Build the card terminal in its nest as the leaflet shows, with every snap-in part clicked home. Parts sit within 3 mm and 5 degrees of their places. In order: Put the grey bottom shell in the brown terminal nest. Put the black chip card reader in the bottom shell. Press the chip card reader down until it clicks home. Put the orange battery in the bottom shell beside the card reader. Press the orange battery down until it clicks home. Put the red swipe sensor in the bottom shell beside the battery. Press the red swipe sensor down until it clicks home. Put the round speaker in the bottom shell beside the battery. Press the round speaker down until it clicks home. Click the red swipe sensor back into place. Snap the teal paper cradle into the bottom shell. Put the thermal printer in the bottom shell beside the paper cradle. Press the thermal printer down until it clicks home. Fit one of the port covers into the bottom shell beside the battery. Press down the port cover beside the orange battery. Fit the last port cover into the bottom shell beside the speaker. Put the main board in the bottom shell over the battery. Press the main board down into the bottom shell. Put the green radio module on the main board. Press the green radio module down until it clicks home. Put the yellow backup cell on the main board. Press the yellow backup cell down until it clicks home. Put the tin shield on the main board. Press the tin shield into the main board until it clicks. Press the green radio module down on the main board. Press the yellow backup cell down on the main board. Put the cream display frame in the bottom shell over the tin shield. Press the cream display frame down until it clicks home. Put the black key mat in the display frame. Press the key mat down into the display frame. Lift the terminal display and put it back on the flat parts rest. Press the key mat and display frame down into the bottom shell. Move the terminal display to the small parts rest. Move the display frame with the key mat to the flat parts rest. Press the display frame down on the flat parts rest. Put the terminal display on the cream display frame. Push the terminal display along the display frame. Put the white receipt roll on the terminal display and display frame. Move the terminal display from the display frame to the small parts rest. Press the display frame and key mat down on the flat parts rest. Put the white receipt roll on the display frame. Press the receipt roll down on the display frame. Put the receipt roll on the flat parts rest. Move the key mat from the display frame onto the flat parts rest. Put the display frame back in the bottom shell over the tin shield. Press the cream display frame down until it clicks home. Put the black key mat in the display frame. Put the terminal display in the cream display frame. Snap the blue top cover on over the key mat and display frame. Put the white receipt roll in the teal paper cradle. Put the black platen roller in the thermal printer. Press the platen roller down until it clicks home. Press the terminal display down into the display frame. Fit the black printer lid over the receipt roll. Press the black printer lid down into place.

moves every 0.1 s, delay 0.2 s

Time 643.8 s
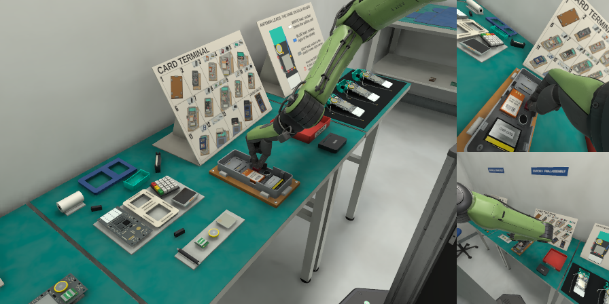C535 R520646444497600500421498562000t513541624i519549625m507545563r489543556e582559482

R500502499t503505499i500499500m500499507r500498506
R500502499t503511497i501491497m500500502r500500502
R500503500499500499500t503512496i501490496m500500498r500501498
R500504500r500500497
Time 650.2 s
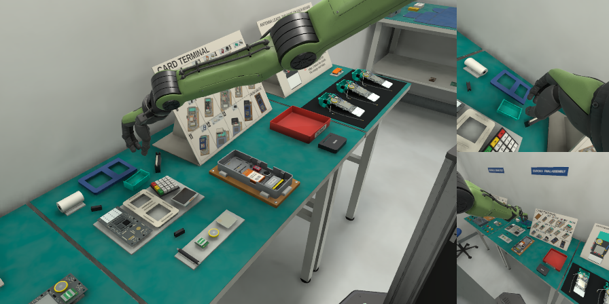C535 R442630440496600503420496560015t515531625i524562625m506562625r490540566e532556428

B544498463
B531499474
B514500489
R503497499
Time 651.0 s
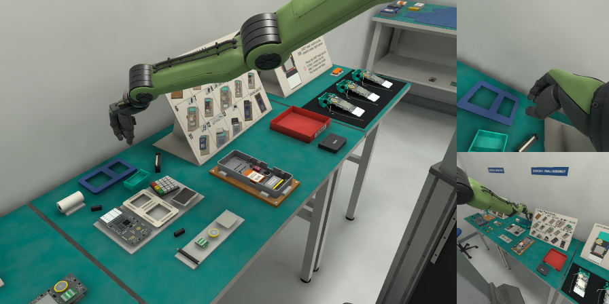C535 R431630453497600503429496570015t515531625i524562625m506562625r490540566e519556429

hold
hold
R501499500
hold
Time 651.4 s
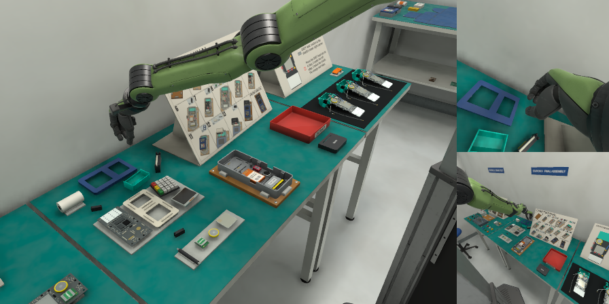C535 R430631453497600503429496570015t515531625i524562625m506562625r490540566e519556429

hold
R500498500
R500491500e500491500
R501482500e500482500
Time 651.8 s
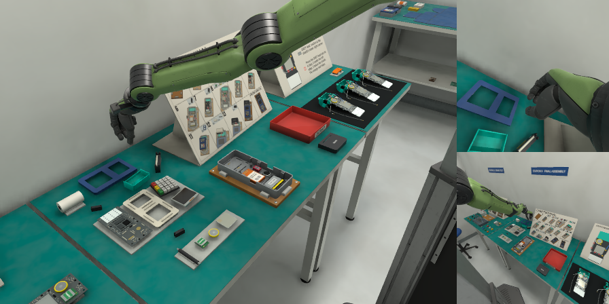C535 R430631453497600503429496570015t515531625i524562625m506562625r490540566e519556429

R501478500e500477500
R502482500e501482500
R501489500
hold
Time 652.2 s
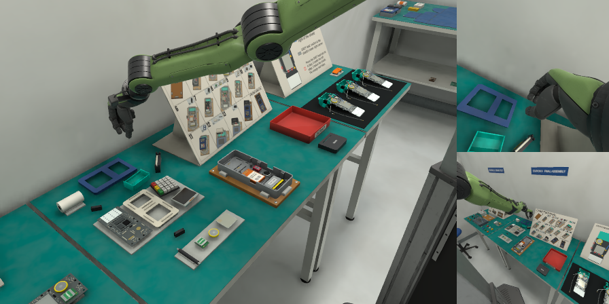C535 R430625453497600503429496570015t515531625i524562625m506562625r490540566e519550429

R499500500
hold
hold
R501500498
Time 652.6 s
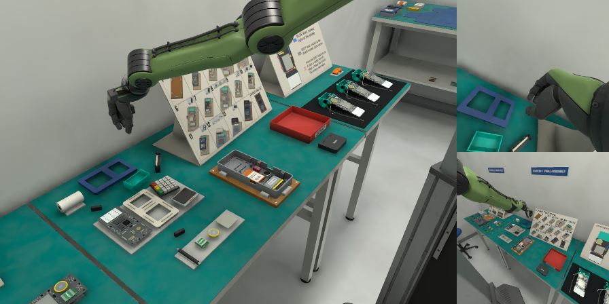C535 R430622453497600503429496571015t515531625i524562625m506562625r490540566e519548429

R503506493500498500500
R506514486500495499500
R510523477499493499500
R513529471498491499500
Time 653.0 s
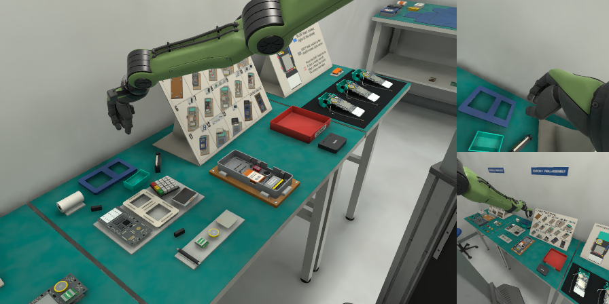C535 R431623452497600503429496570015t515531625i524562625m506562625r490540566e519548429

R515531467498490498500
R516529468498490498500
R515524473498492499500
R512517481498495499500
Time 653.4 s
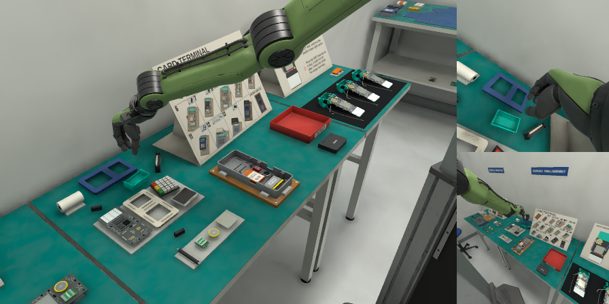C535 R436634441499600502421498561015t515531625i524562625m506562625r490540566e524555426

R506509489499497500500
hold
hold
hold
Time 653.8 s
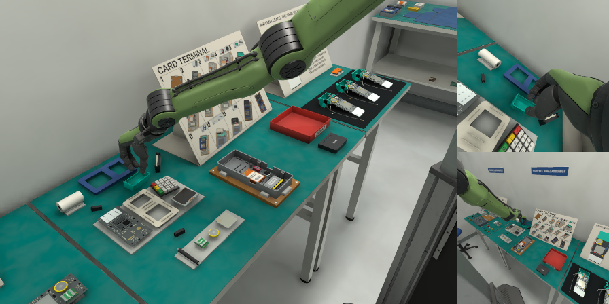C535 R442641433500600500416500554015t515531625i524562625m506562625r490540566e529559425

hold
hold
Rt500502500i500499500m500498500
R501501499t500503500i500497500m500497500
Rt500506498i500499499m500498499r500500499
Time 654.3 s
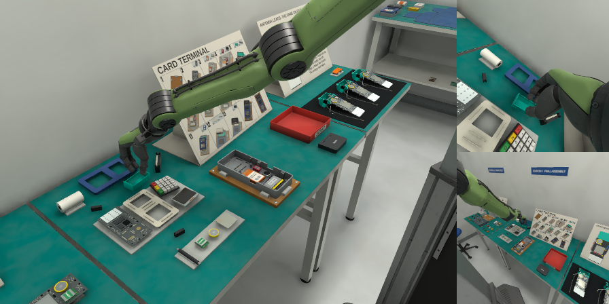C535 R442641433500600499416500554015t515532625i524562625m506562625r490540566e529559425

R502501499t500502500i500498500m500498500r500500499
R501500499500500500500r500499500
Rr500500501
hold
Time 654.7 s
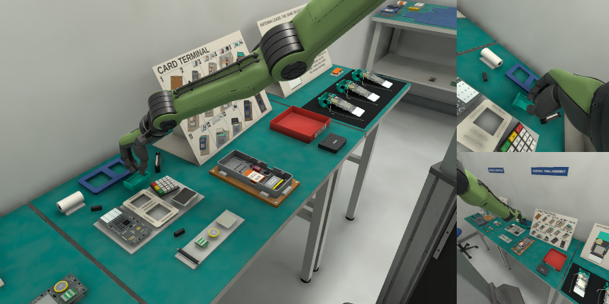C535 R442642432500600499416501554009t515536624i524560625m506559625r490540566e529560425

hold
R500501500
R500505500e498503498
R500512499e499510499
R500517499e500517500
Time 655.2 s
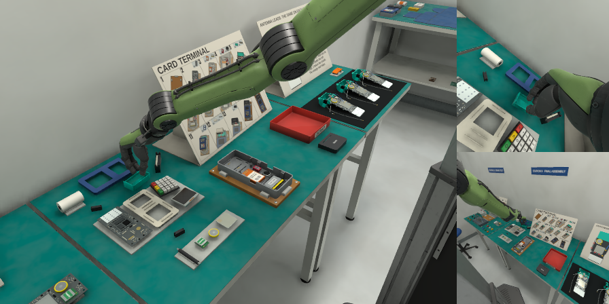C535 R442642432500600499416501554009t515535625i524559625m506559625r490540567e529560425

R500515500e500516500
R500508501
hold
hold
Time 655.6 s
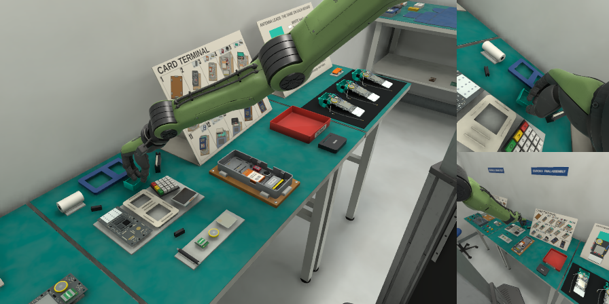C535 R442648432500600499416501554009t515535625i524559625m506559625r490540567e529565424

hold
R500500499
hold
hold
R500501500e500503501
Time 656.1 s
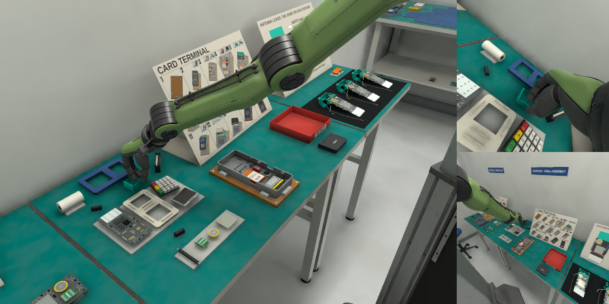C535 R442648432500600499416501554009t515535625i524559625m506559625r490540567e529565424

R500502500
R500504500e500505500
R500504500
R500504500e500505500
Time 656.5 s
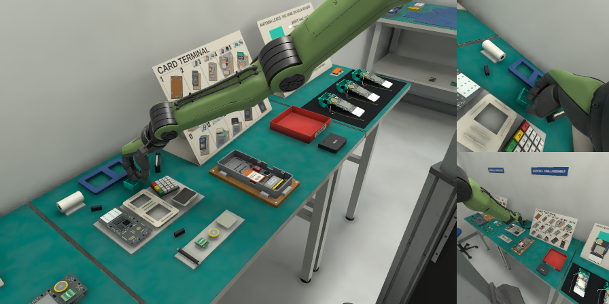C535 R442649432500600499416501554009t515535625i524559625m506559625r490540567e529566424

R500503500
R501503500
R500500500
Rm500501500
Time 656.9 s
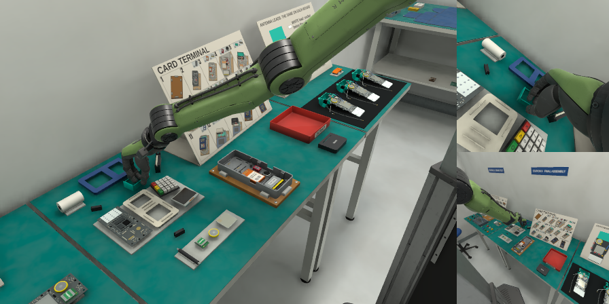C535 R442650432500600499416501554008t515535625i524559625m506558625r490540567e529568424

hold
hold
hold
Rt500506499i500496500m500496500
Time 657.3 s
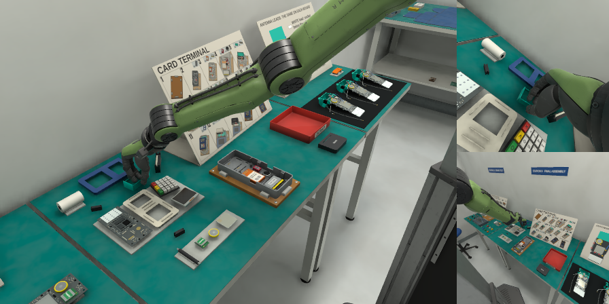C535 R442650433500600499416501554009t515535625i524559625m506559625r490540567e529568424

hold
Rt500506500i500495500m500495500
Ri500495500m500495500
Rt500500499i500499500m500499500
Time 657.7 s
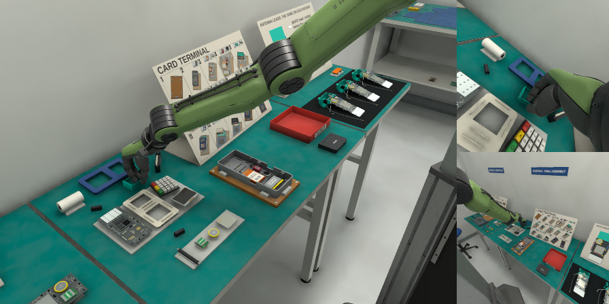C535 R442650432500600499416501554002t515539624i524556625m506556625r490540567e529567424

Rt500505498i499499499m500499499r500500499
Rt501510496i499497498m500497498r500500497
Rt501511496i499496498m500496497
Rr500500497
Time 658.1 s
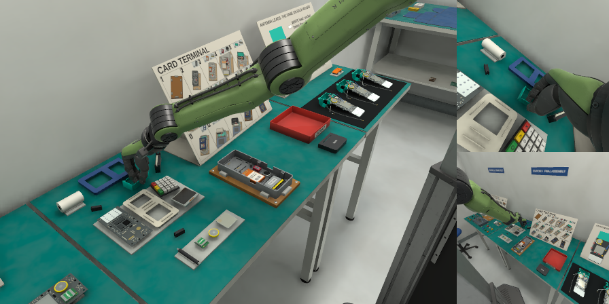C535 R442650432500600499416501554000t515540624i524554626m506554625r490540566e529567424

Ri499495498m499495497r500500497
Rm499495498r500500497
Rr500500497
hold
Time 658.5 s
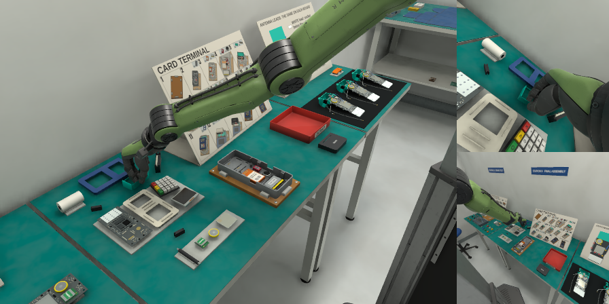C535 R442650432500600499416501554000t515542624i524554625m506554625r490540562e529567424

R500499500t501510497r500501497
R500494500e500494500
R500485500e500486500
R500478499r500501498e501480501
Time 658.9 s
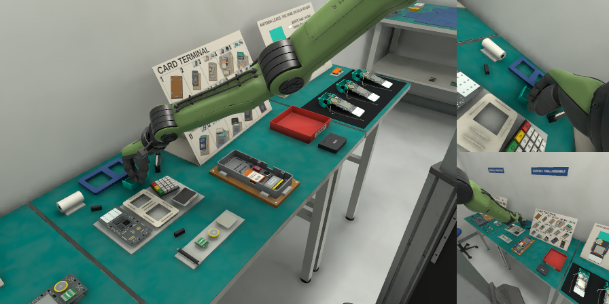C535 R442650432500600499416501554000t515541624i524554625m506554625r490541559e529567424

R501477500e501479501
R501482500e499480499
R500490500
hold
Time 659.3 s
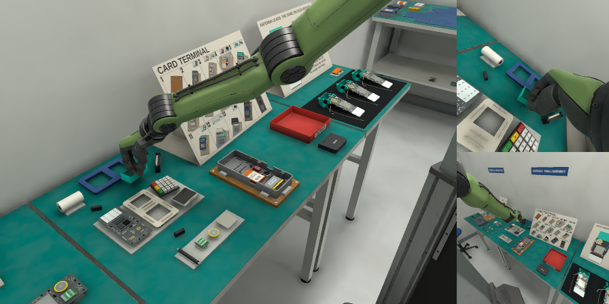C535 R442642432500600499416501554000t515542624i524554625m506554625r490542556e529561425

hold
hold
hold
R507498504500501500500
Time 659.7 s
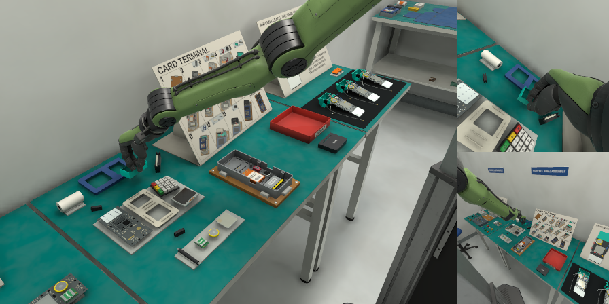C535 R442640432500600499416501554000t515542624i524554625m506554625r490542556e529558424

R514498509501503501500
R524496512501504501500
R531494512501504501500
R536492510501504501500
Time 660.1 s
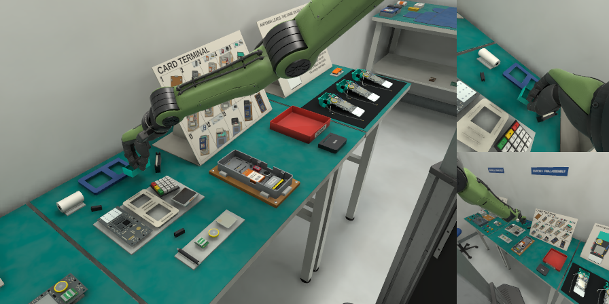C535 R444640434500600500417500555000t515542624i524554625m506554625r490542556e532559428

R537492505501504501500
R537491500
R536491497500502500500
R530492497
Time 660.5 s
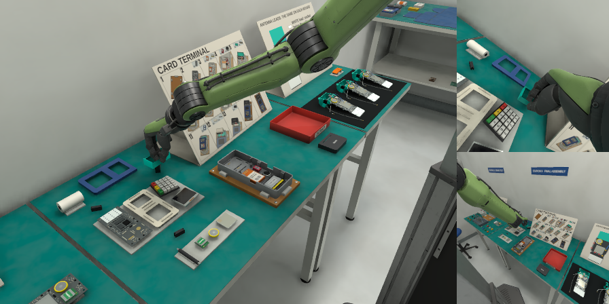C535 R458636439498600502420497560000t515542624i524554625m506554625r490542556e547562441

R523494498500501500500
R518496503500501500500
R518497509501501500500
R526495515501501501500
